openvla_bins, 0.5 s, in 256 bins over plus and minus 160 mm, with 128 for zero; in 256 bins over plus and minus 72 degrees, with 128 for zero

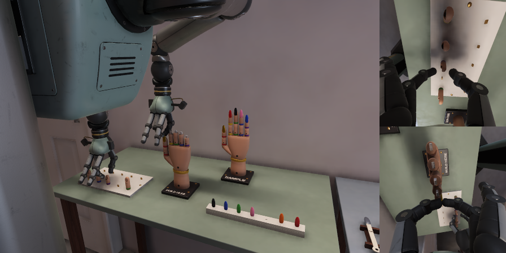R -94 35 866, 0 98 19, -45 17 -88, 0, tips 0 -10 130, 23 78 145, 0 6 132, -23 89 140. L -323 177 929, 5 96 27, 44 -27 86, 24, tips 0 22 145, 23 -99 133, 0 -20 146, -23 -101 131. Base. Camera 473, -5 -96 -27

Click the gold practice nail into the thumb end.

128 128 128 128 128 128 29 128 122 128 128 137 123 128 136 128 128 132 126 129 148 134 128 128 128 22 128 122 128 128 128 128 128 134 128 128 128 128 128 128 128
